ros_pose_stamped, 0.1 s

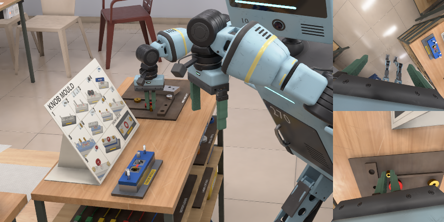R 324 -595 37, 0 0 -100, 86 -52 0, 11. L 508 200 365, 0 0 -100, 0 -100 0, 110. Base. Camera 1074 1230 920, -37 -83 -42, -90 43 -5
right_pose: {position: {x: 0.3244, y: -0.5954, z: 0.0370}, orientation: {x: -0.871, y: -0.491, z: -0.002, w: 0.001}}
right_gripper: {position: 0.0106}
left_pose: {position: {x: 0.5078, y: 0.1998, z: 0.3651}, orientation: {x: 1.000, y: 0.001, z: 0.002, w: 0.001}}
left_gripper: {position: 0.1100}
base: {forward: 0.0000, left: 0.0000, turn_left: 0.000}

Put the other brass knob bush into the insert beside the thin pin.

right_pose: {position: {x: 0.3259, y: -0.5938, z: 0.0680}, orientation: {x: -0.871, y: -0.491, z: -0.002, w: 0.001}}
right_gripper: {position: 0.0000}
left_pose: {position: {x: 0.5077, y: 0.1999, z: 0.3652}, orientation: {x: 1.000, y: 0.001, z: 0.002, w: 0.002}}
base: {forward: -0.0001, left: -0.0001, turn_left: 0.000}
